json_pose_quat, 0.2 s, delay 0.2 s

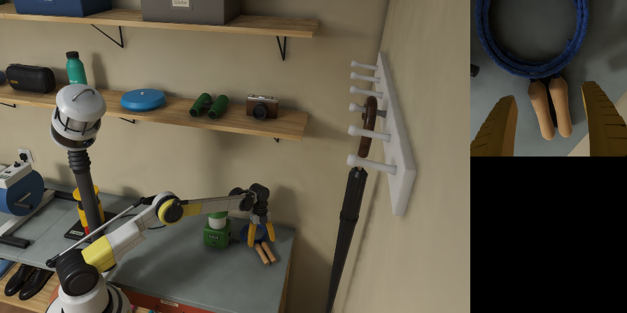R 564 559 35, 12 -17 -98, 81 59 0, 90. Camera 790 -698 1245, -24 83 -50, 96 28 0
{"arm": {"position": [0.564, 0.559, 0.035], "rotation": [0.093, 0.450, 0.887, -0.048], "gripper": 0.090}}

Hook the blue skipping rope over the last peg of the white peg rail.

{"arm": {"position": [0.565, 0.557, 0.026]}}
